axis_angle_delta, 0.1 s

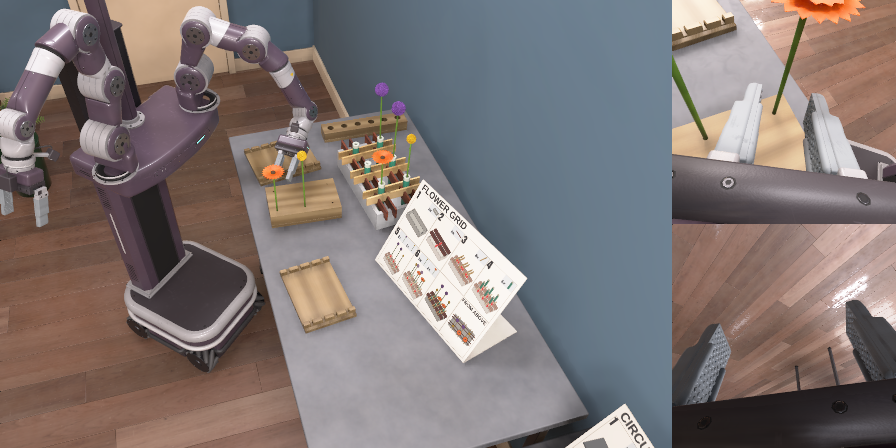R 103 -498 395, 5 -35 -94, 99 14 0, 94. L 400 141 158, 14 -86 -49, -98 -17 2, 36. Base. Camera 1264 -1018 1442, -35 60 -72, 87 50 0

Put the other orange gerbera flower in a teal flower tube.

right position: 0.0 0.0 0.0
left position: 0.1 -0.4 -0.1; rotation: -0.81 0.38 0.45 0.1
base: 0.0 0.0 0.0
